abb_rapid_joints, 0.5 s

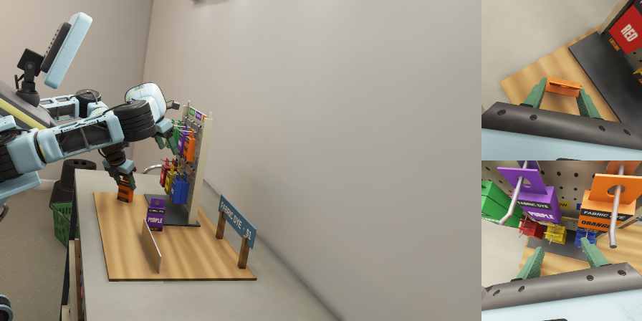R joints 145 19 -93 92 -96 76 61, 594 -13 1098, 55 16 -82, 27 -96 0, 72. L joints 136 23 -109 117 -109 95 129, 505 132 915, 46 34 -82, 59 -81 -1, 55. Torso joints 365. Base. Camera -5 -1538 1420, 50 84 -19, 87 -47 17
T_ROB_R: MoveAbsJ [145.4,18.7,-93.0,92.1,-96.0,75.9,60.6], vmax, fine, tool0;
T_ROB_R: g_MoveTo 71.9;
T_ROB_L: MoveAbsJ [136.1,22.9,-108.8,116.6,-109.3,94.6,129.4], vmax, fine, tool0;
T_ROB_L: g_MoveTo 54.9;
Set_torso [364.8];
Set_base [0.0,0.0,0.0];

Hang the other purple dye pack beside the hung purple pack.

T_ROB_R: MoveAbsJ [138.8,33.7,-90.7,103.9,-92.9,67.3,37.9], vmax, fine, tool0;
T_ROB_L: MoveAbsJ [142.4,20.1,-101.9,112.2,-103.1,94.1,116.2], vmax, fine, tool0;
T_ROB_L: g_MoveTo 52.0;
Set_torso [365.9];
